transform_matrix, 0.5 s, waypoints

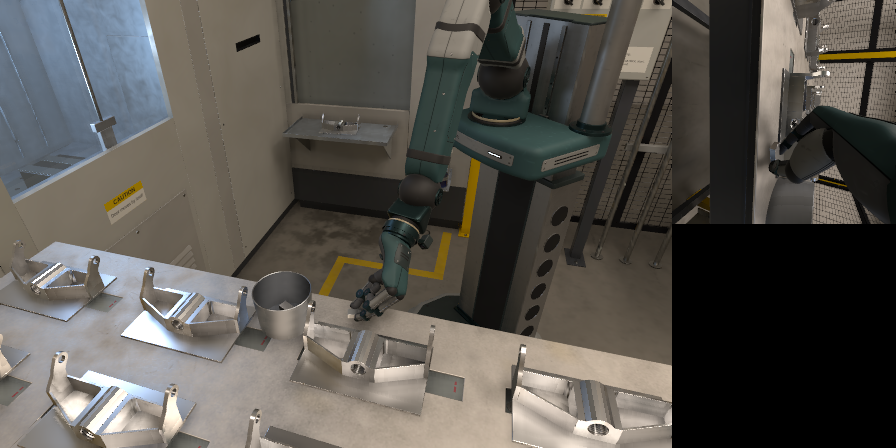R 619 295 917, 68 -20 -70, 31 95 4, 4, tips 14 32 124, 16 59 125, 7 44 67. Camera 887 782 1453, -36 -76 -54, -89 45 -4
matrix: -0.662 0.309 0.683 0.619 0.243 0.950 -0.195 0.295 -0.709 0.036 -0.704 0.917; gripper: 0.004; thumb: 0.014 0.032 0.124; index: 0.016 0.059 0.125; middle: 0.007 0.044 0.067

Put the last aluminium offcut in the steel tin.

matrix: -0.688 0.379 0.619 0.635 0.312 0.924 -0.219 0.287 -0.655 0.043 -0.754 0.987; gripper: 0.000; thumb: 0.015 0.036 0.123; index: 0.017 0.055 0.125
